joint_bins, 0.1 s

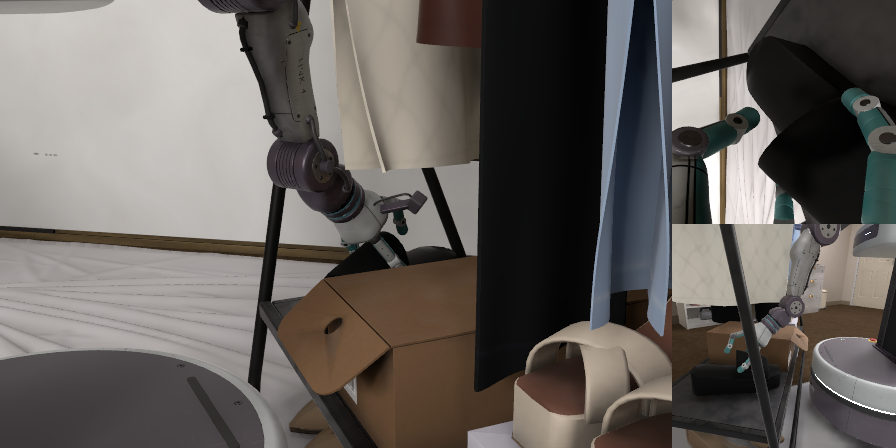R joints -24 113 56 -39 -170, 526 206 113, 70 32 -64, -65 -10 -76, 75, tips 0 -27 123, 46 27 127, -45 26 127. Torso joints 357. Camera 41 -628 407, 42 87 -26, 90 -44 -4

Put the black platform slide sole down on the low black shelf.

128 135 114 135 130 129 128 128 128 128 128 128 128 128 128 128
